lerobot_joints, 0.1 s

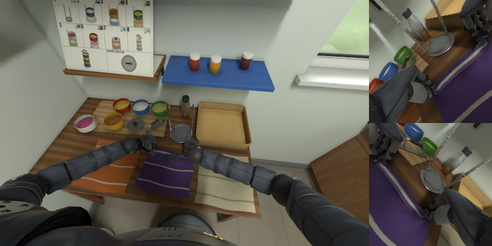R joints 38 13 -82 81 5 -60 69, 482 40 16, 0 0 -100, 97 25 0, 0, tips 13 45 123, 22 49 125, 4 52 125, -12 47 122, -28 49 110. L joints 18 47 -53 94 22 -38 38, 485 245 16, 0 0 -100, -97 26 0, 0, tips 14 -38 125, 21 -52 126, 4 -51 125, -13 -47 122, -28 -49 109. Torso joints 846. Base. Head 8 52. Camera 124 10 751, 61 9 -79, 14 -99 0
{"right_j1.pos": 37.8, "right_j2.pos": 13.0, "right_j3.pos": -82.4, "right_j4.pos": 81.3, "right_j5.pos": 5.0, "right_j6.pos": -59.7, "right_j7.pos": 68.9, "right_grip.pos": 0, "right_thumb_x.pos": 12.9, "right_thumb_y.pos": 45.4, "right_thumb_z.pos": 122.6, "right_index_x.pos": 21.8, "right_index_y.pos": 48.5, "right_index_z.pos": 125.1, "right_middle_x.pos": 3.7, "right_middle_y.pos": 52.2, "right_middle_z.pos": 125.2, "right_ring_x.pos": -12.2, "right_ring_y.pos": 46.7, "right_ring_z.pos": 121.9, "right_little_x.pos": -27.7, "right_little_y.pos": 48.9, "right_little_z.pos": 109.6, "left_j1.pos": 18.3, "left_j2.pos": 47.3, "left_j3.pos": -53.4, "left_j4.pos": 93.8, "left_j5.pos": 22.0, "left_j6.pos": -38.4, "left_j7.pos": 37.7, "left_grip.pos": 0, "left_thumb_x.pos": 14.5, "left_thumb_y.pos": -38.0, "left_thumb_z.pos": 125.1, "left_index_x.pos": 21.5, "left_index_y.pos": -52.4, "left_index_z.pos": 126.1, "left_middle_x.pos": 3.7, "left_middle_y.pos": -50.9, "left_middle_z.pos": 125.4, "left_ring_x.pos": -12.6, "left_ring_y.pos": -47.0, "left_ring_z.pos": 121.8, "left_little_x.pos": -28.1, "left_little_y.pos": -48.9, "left_little_z.pos": 108.8, "t1.pos": 846.4, "forward.pos": 0.0, "left.pos": 0.0, "turn_left.pos": 0.0, "pan.pos": 8.0, "tilt.pos": 52.0}

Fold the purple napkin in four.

{"right_j1.pos": 38.5, "right_j2.pos": 13.9, "right_j3.pos": -81.7, "right_j4.pos": 85.2, "right_j5.pos": 6.4, "right_j6.pos": -63.5, "right_j7.pos": 67.8, "right_grip.pos": 0, "right_thumb_x.pos": 21.3, "right_thumb_y.pos": 83.4, "right_thumb_z.pos": 99.1, "right_index_x.pos": 17.8, "right_index_y.pos": 25.0, "right_index_z.pos": 112.6, "right_middle_x.pos": 4.6, "right_middle_y.pos": 38.2, "right_middle_z.pos": 118.7, "right_ring_x.pos": -12.2, "right_ring_y.pos": 46.6, "right_ring_z.pos": 121.9, "right_little_x.pos": -27.6, "right_little_y.pos": 49.8, "right_little_z.pos": 108.7, "left_j1.pos": 18.0, "left_j2.pos": 49.1, "left_j3.pos": -52.6, "left_j4.pos": 97.6, "left_j5.pos": 22.4, "left_j6.pos": -40.6, "left_j7.pos": 38.4, "left_grip.pos": 0, "left_thumb_x.pos": 16.5, "left_thumb_y.pos": -56.5, "left_thumb_z.pos": 118.2, "left_index_x.pos": 20.3, "left_index_y.pos": -42.3, "left_index_z.pos": 122.4, "left_middle_x.pos": 4.1, "left_middle_y.pos": -46.5, "left_middle_z.pos": 123.3, "left_ring_x.pos": -12.6, "left_ring_y.pos": -47.7, "left_ring_z.pos": 121.7, "left_little_x.pos": -28.0, "left_little_y.pos": -48.8, "left_little_z.pos": 108.7, "t1.pos": 846.3, "forward.pos": 0.0, "left.pos": 0.0, "turn_left.pos": 0.0, "pan.pos": 8.2, "tilt.pos": 52.0}
